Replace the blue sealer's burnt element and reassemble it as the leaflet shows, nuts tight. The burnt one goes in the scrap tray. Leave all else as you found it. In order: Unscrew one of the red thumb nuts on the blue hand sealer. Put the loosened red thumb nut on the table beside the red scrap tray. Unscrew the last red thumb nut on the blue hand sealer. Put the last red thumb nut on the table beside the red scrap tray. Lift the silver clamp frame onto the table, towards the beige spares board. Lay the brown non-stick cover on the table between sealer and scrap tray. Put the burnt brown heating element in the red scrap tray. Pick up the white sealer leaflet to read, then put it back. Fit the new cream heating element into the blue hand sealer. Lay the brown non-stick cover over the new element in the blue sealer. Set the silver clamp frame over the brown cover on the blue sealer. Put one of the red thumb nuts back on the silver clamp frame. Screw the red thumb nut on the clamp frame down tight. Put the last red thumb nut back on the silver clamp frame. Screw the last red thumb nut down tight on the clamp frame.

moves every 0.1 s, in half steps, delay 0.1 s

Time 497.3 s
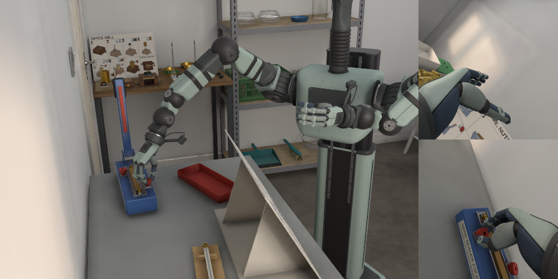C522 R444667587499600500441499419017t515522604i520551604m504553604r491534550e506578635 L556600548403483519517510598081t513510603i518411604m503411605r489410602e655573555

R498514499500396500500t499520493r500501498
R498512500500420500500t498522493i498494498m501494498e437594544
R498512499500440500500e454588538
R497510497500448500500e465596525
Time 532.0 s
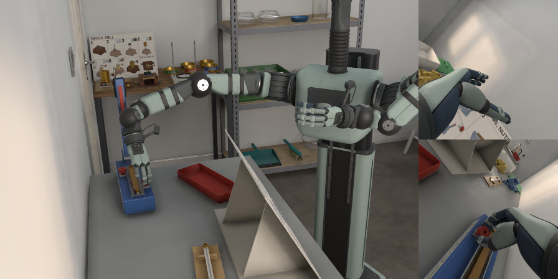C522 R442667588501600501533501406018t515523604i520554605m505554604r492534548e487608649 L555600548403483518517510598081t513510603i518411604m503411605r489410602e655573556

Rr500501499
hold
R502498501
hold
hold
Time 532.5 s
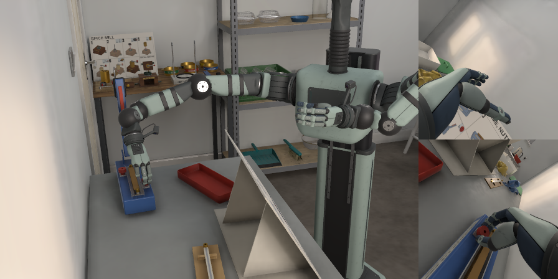C522 R442667588501600501534501406018t515523604i520554605m505554604r492535547e486610649 L555600548403483518517510598081t513510603i518411604m503411605r489410602e655573556

Rt498521493r500501500
Rt498514496i499493498m500495498
R502498500500502500500t500503500i500498500m500499500r500499500
R503498497500508500500t501500500i500501500m500501500r500499500
R503500497500522500500t501500500
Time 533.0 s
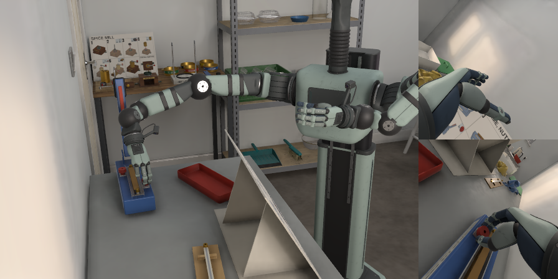C522 R442667588501600501534501406020t514522604i520555605m505554605r492536547e486610649 L555600548403483518517510598081t513510603i518411604m503411605r489410602e655573556

R506500499502538500500t500500499i500501500m500501500
R506496501502558500500t500500499i500502500m500502500
R504494501500576500500t500498499i500504500m500504500
R501492504500588502500t499498500i500505500m500505500r500499503
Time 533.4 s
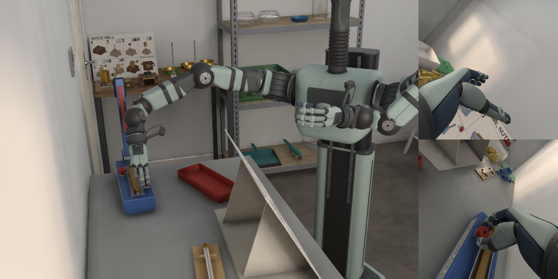C522 R442667587502600501508501400024t514519604i520556605m505556605r492535547e491597646 L555600548403483518517510598081t513510603i518411604m503411605r489410602e655573555

R501496504503594503500t499498500r500499504
R501498504503592503500t499499500r500499505
R501500504502588501500r500499505
R502500501502582501500m500501501r500500504
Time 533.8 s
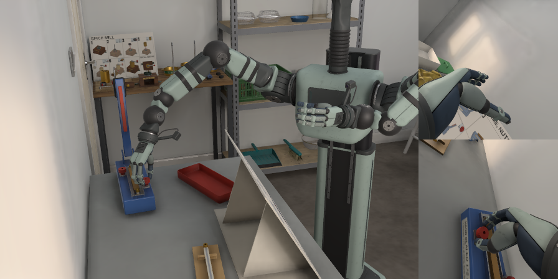C522 R442666588501600501446501416031t514517604i520561605m505560605r492534551e504579638 L555600548403483518517510598081t513510603i518411604m503411605r489410602e655573556

R502498500502578501500
R504500499502576501500
R504502501500576502500t499500501
R502500500500582502500
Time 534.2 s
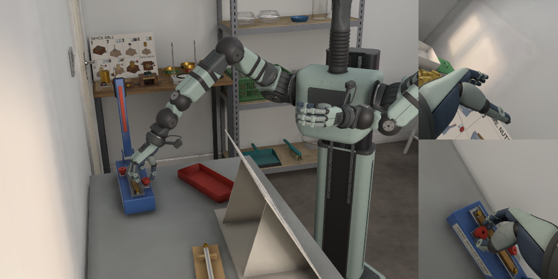C522 R442666588501600501408501460032t513517604i520561605m505561606r492534555e514576629 L555600548403483518517510598081t513510603i518411604m503411605r489410602e655573555

R502498500500576502500
R502500500500546500500
R502500501
hold
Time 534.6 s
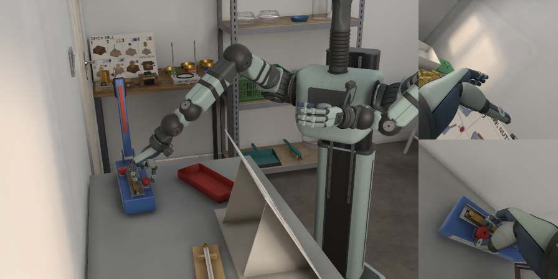C522 R442667587500600501400500508032t513517605i520561605m505561606r492534555e518581621 L555600548403483518517509598081t513510603i518411604m503411605r489410602e655573556

hold
hold
Rt500502500i499499500m500498500
R500500502500498500500t500506500i499496500m500495500
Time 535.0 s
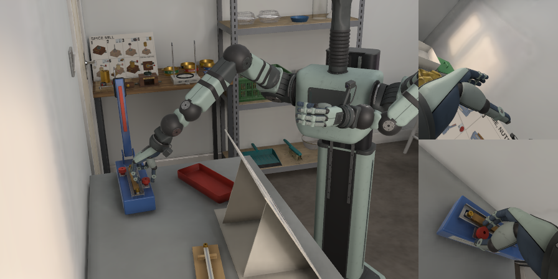C522 R442667588501600501400501509032t513517605i520561605m505561606r492534555e518581621 L555600548403483518517510598081t513510603i518411604m503411605r489410602e655573556

R500500502500496500500t500506500i500495500m500494500
R501498504500494500500t500506500i500495500m500494500
R500498502500482500500t500504499i500499500m500499499
R500498502500466500500t501511497i499497499m500497498r500500499
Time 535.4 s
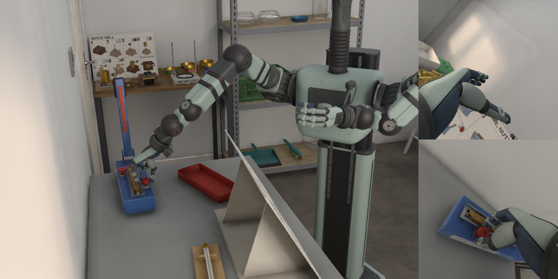C522 R443667588501600501400501506023t513521605i520556605m505556606r492534555e518580621 L555600548403483518517510598081t513510603i518411604m503411605r489410602e655573556

R500498502500444500500t501519494i499493498m500493497r500500497
R499498502498428499500t502522492i499491497m499490496
R499496502498420499500t501521492r500500498
R499496502498420499500t500522492i499490497m500489496r500500498
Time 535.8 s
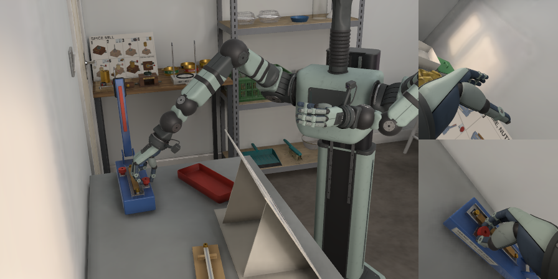C522 R443667588501600502405501469019t514524604i520555605m505555605r492534553e515577627 L555600548403483518517510598081t513510603i518411604m503411605r489410602e655573556

R498496500498420500500m500490496r500500498
R498496500498416500500r500500498
R500496500498408499500r500500498
R500496498496404499500
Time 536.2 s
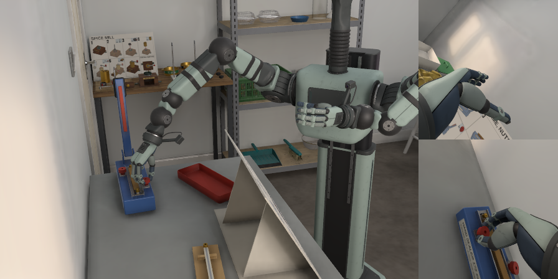C522 R442667588501600502438502422018t515524604i520554605m505554605r492534550e506578636 L555600548403483518517510598081t513510603i518411604m503411605r489410602e655573556

R501498498496402499500t499522492r500501498
R503498497498406499500
R501498498498422500500t498522492i499492498m500492497
R501498498498438500500e461606528
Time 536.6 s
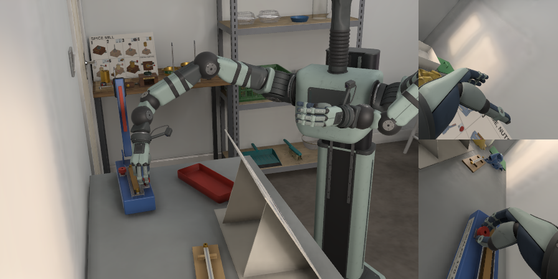C522 R442667588501600501501501400018t514523605i520553605m504553604r492535548e492594645 L555600549403483519517510598081t513510603i518411604m503411605r489410602e655573556

R502498500499456502500t498521493i499493498m500493498r500501499
R500496500498478500500t498520493i499494498m500494498
R502498500t497519494
R502498500t497518495m501494498
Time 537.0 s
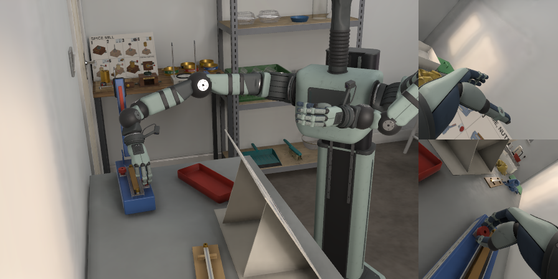C522 R442667588501600501533501406018t514523604i520554605m505553605r492536547e487609649 L555600548403483518517510598081t513510603i518411604m503411605r489410602e655573556

hold
Rt497516495i499494498m500495498
R502494500t497515495i499495498
R502492500t497514496m500495498
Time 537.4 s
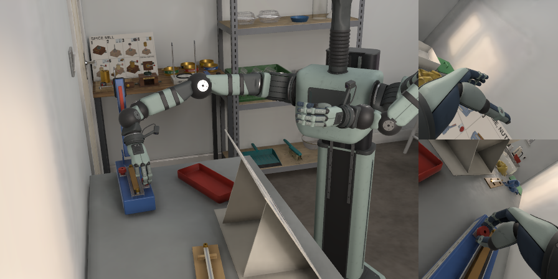C522 R442667588501600501534501406018t514523605i520554605m505554605r492536547e487609649 L555600548403483518517510598081t513510603i518411604m503411605r489410602e655573556

R501488498t497513496i499495499
R501484498t497512496m500495498
R504498501500500500500
R504500501
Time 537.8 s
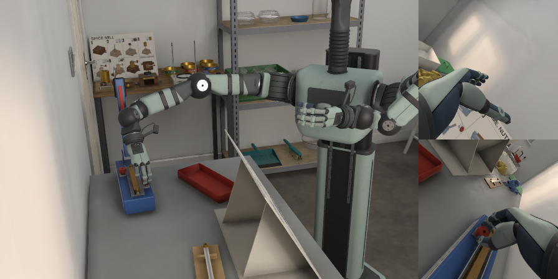C522 R442666588501600501533501406019t513523604i521555605m506555605r492536547e487609650 L555600548403483518517510598081t513510603i518411604m503411605r489410602e655573556

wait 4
R504498499t499510497i499495498m500496498
Rt500505499i499498499m500498499
R502498500t500501500i500501500m500500501
Rt499500500m500501500
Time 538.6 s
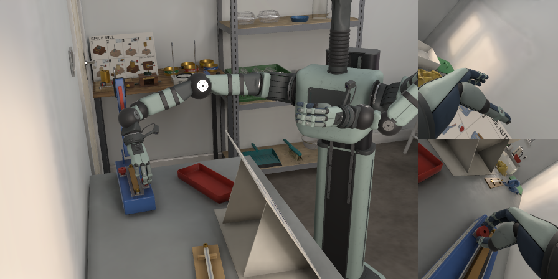C522 R442667588501600501534501406020t512522604i520555605m506555605r492536547e487609649 L555600548403483518517510598081t513510603i518411604m503411605r489410602e655573556

Rt499500500i500501500m500501500
Rt499499500i500501500m500501500
R504498501t500498500i500502500m500502500
Rt500496499i500505500m500506500r500499501
Rt500496500i500504500m500505500r500499504
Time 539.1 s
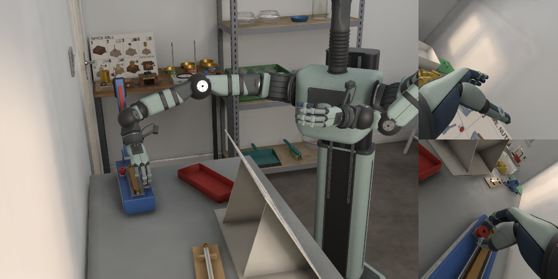C522 R442667588501600501533501406025t512520605i521558605m506557605r492536547e487610649 L555600548403483518517510598081t513510603i518411604m503411605r489410602e655573556

Rt500498500r500499504
Rr500499505
Rt501500500i499500500r500499504
Rr500499504
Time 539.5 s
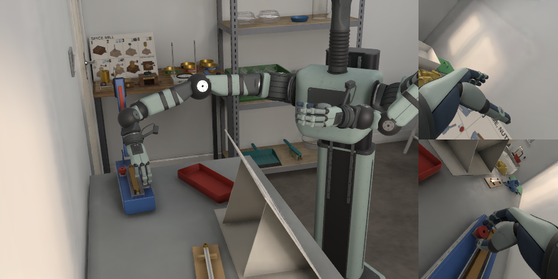C522 R442667588501600501533501406031t512517604i521561605m506561605r492534552e487610649 L555600548403483518517510598081t513510603i518411604m503411605r489410602e655573556

hold
hold
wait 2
R507498502
hold
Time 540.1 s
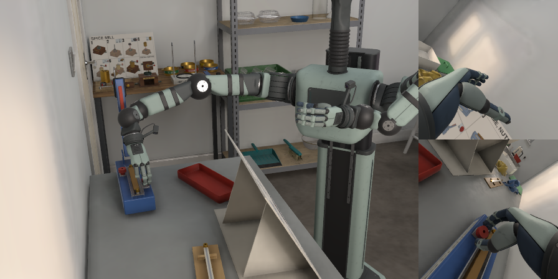C522 R442667588501600501533501406031t513517604i520561605m506561605r492534555e487610649 L555600548403483518517510598081t513510603i518411604m503411605r489410602e655573556

R507496502
hold
hold
R504498501499498502500
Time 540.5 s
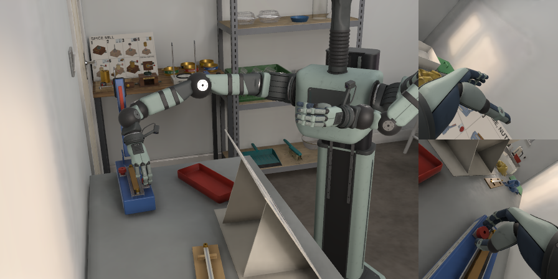C522 R442666588501600501534501406031t513517604i520561605m506561605r492534555e487609649 L555600548403483518517510598081t513510603i518411604m503411605r489410602e655573556

R504500499497498505500
hold
hold
hold
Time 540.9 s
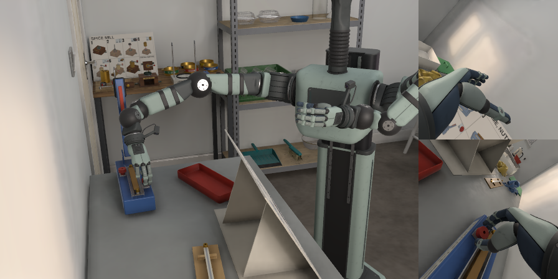C522 R442667588499600500534500406031t513517604i520561605m506561605r492534555e487608649 L555600548403483518517510598081t513510603i518411604m503411605r489410602e655573556

R505498503500502500500
R505498503500506500500
R506498501500518500500
R506498499500534500500
R504496499500556500500
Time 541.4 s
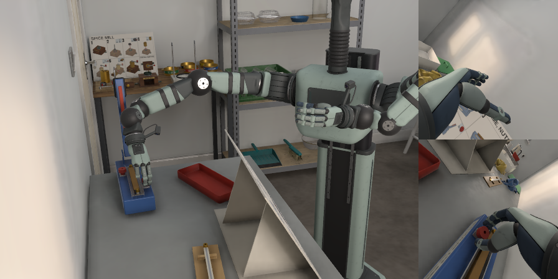C522 R442667588499600500529501404031t513517604i520561605m506561605r492534555e488605649 L555600548403483518517510598081t513510603i518411604m503411605r489410602e655573556

R502494501500574500500
R501494504500590500500
R501496506500596500500
R501498506500596502500
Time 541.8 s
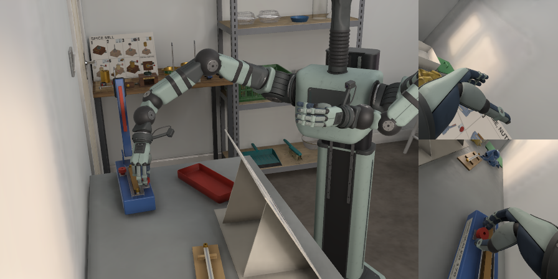C522 R442666587500600500479500402032t513517604i520561605m506561605r492534555e497585643 L555600548403483518517510598081t513510603i518411604m503411605r489410602e655573556

R501500504502590501500
R502500500502584501500
R504500499500580500500
R504500499500580500500
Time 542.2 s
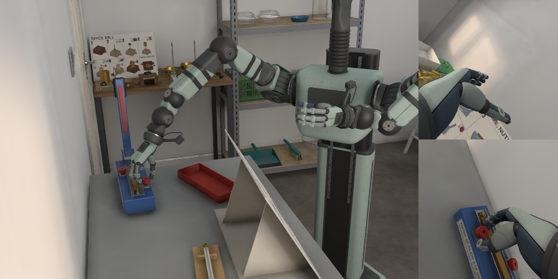C522 R442666588499600501423500436032t513517604i520561605m506561605r492534555e509576634 L555600548403483518517510598081t513510603i518411604m503411605r489410602e655573556

R502500500500580500500
R502500500500584502500
R502500501500588502500
R502500501500584500500
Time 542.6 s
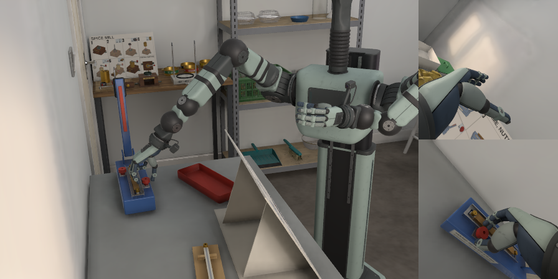C522 R442666588499600500400499490032t513517604i520561605m506561605r492534555e516578625 L555600548403483518517510598081t513510603i518411604m503411605r489410602e655573556

R502500501500576500500
R502500501502564501500
R502500501502550501500
R501500504500528500500
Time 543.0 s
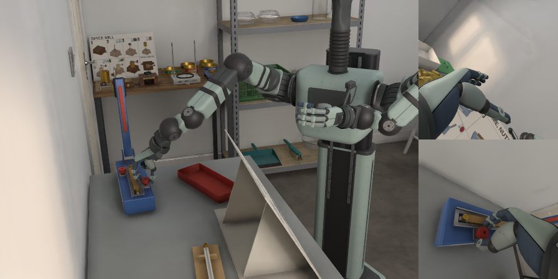C522 R443667588499600500411499545032t513517604i520561605m506561605r492534555e518588616 L555600548403483518517510598081t513510603i518411604m503411605r489410602e655573556

R501498504500510500500
hold
hold
hold
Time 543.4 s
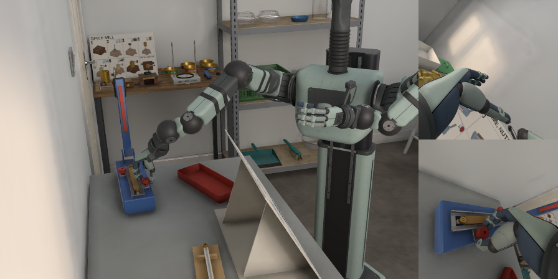C522 R443667588499600500417499556032t513517604i520561605m506561605r492534555e518592614 L555600548403483518517510598081t513510603i518411604m503411605r489410602e655573556

hold
R499500502
R499500502
hold
hold
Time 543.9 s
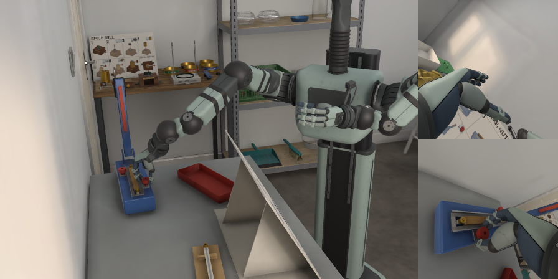C522 R443667588499600501417499556032t513517604i520561605m506561605r492534555e518592614 L555600548403483518517510598081t513510603i518411604m503411605r489410602e655573556

Rt500502500i500499500m500498500
R502498501498498500500t500505500i500495500m500495500
R502500501498496500500m500495500
R500500502500494500500t500504500i500495500m500495500
R501498504502482500500t500501500i501500500m500499500
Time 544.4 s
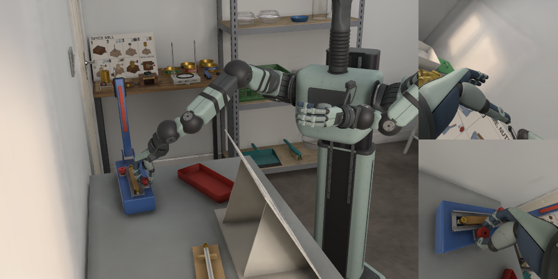C522 R443667587499600500416499554024t513520605i520557605m506557605r492534555e518591615 L555600548403483518517510598081t513510603i518411604m503411605r489410602e655573556

R501498504500468500500t500507498i500498499m499497498r500500499
R501498504500452498500t501516495i499494498m499494497r500500498
R501498504500438498500t501522492i499491497m499491496r500500497
R499498504498426500500t500520493
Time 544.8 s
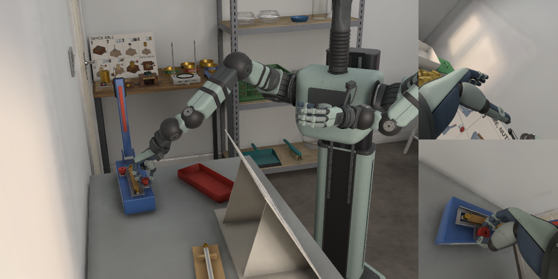C522 R443667587500600501404500530019t514523604i520554604m505555604r492534554e518586618 L555600548403483518517510598081t513510603i518411604m503411605r489410602e655573556

R499496502498416500500t500520494i499492498m500490497r500500498
R497496505500416500500m500490496r500500498e479472542
R497496503500418500500t499520493r500500498
R497496503498422500500r500500498
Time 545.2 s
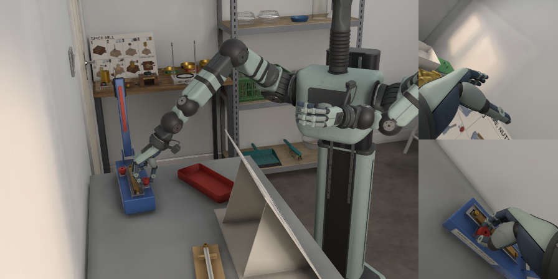C522 R443667587499600501404500471018t515523604i520554604m504554604r492534551e515577626 L555600548403483518517510598081t513510603i518411604m503411605r489410602e655573556

R497496503498422500500
R497496503500420500500t498520493r500501498
R497496503500418500500
R496498501498412500500
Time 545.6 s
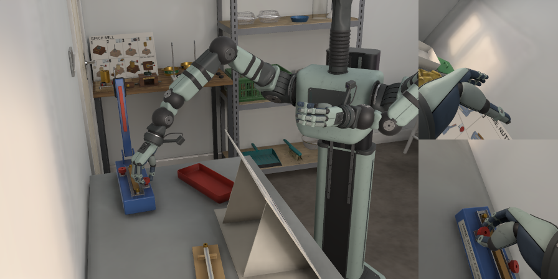C522 R442667588499600501435500424018t515523604i520553604m504554604r492534549e507577636 L555600548403483518517510598081t513510603i518411604m503411605r489410602e655573556

R498498500498406500500
R498498500498406500500t497521493m501492497r500501499
R498498499500412500500
R500498498500426500500
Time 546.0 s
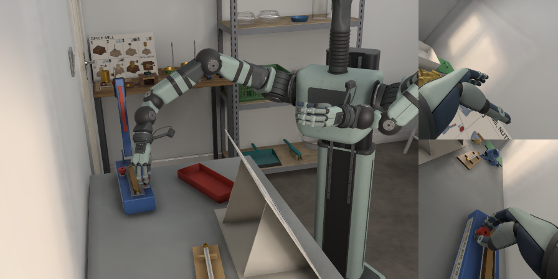C522 R443667588500600500495500400018t515523604i520553604m505554604r492535548e495588644 L555600549403483518517510598081t513510603i518411604m503411605r489410602e655573556

R500498498499440502500
R498498500499456502500
R498498500499476502500t496522492r500501499
hold
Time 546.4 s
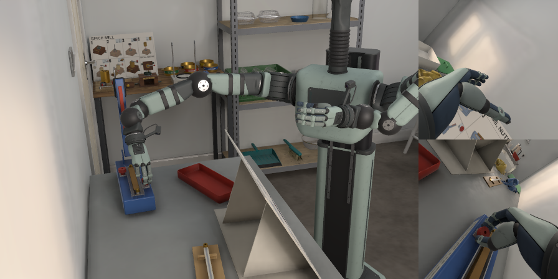C522 R442667588500600500533501406018t515523604i520553605m506553604r492536547e487608649 L555600549403483518517510598081t513510603i518411604m503411605r489410602e655573556

hold
R500498500500500500500
hold
hold
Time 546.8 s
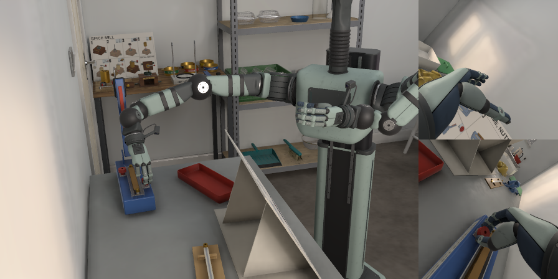C522 R442667588500600500534501406018t515523604i520554605m506554605r492536546e487610649 L555600548403483518517510598081t513510603i518411604m503411605r489410602e655573556

Rt495518494i499494498m499493497
R500496498t494515495i499495499m499494498
R500492498t494514496i499496499
R500488498t494512496m500495498
R500484498i499496499
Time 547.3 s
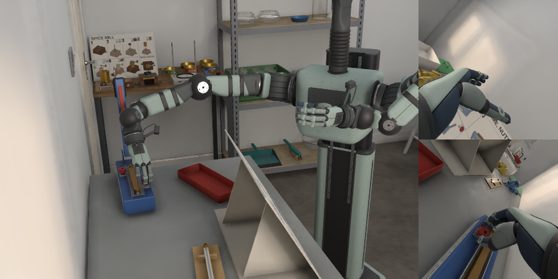C522 R442667588500600501534501406019t514523604i520554605m505554605r492536546e487610649 L555600548403483518517510598081t513510603i518411604m503411605r489410602e655573556

R502498501500500500500t495511496m500495498
R502502500
R502500500t497511497m500496499
Rt499511497i499497499
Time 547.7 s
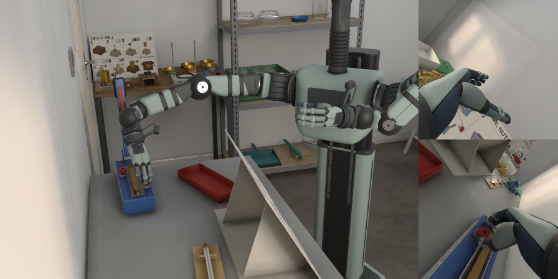C522 R442666588500600500534500406019t511522604i520554605m505554605r492536546e486610649 L555600548403483518517510598081t513510603i518411604m503411605r489410602e655573556

hold
hold
R502498501
hold
hold
